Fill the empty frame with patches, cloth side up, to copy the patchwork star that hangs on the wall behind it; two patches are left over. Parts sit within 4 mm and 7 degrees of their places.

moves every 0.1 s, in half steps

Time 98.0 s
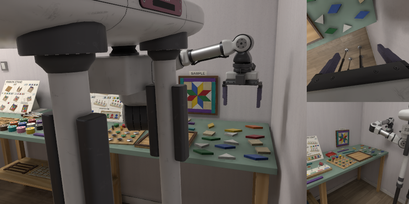C512 R584557478501600501587500450110e504520515

hold
R500494500
R500480500e500482500
R500464500e500464500
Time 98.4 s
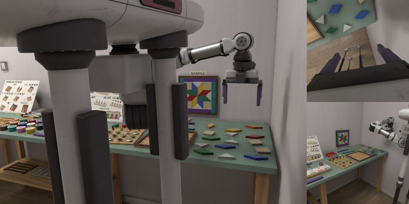C512 R584555478501600500587500450110e505519515

R500450500e500452500
R500450500e500452500
R500454500e500454500
R500468500e500462502
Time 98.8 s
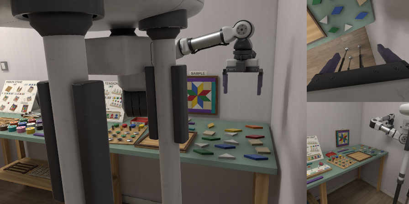C512 R584544478501600501587500450110e505509514

hold
hold
hold
hold
hold
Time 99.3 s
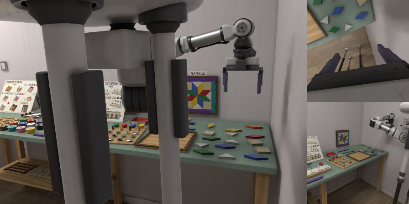C512 R584543478501600501587500450110e505507515

E499498
E495489
E490478
E488474
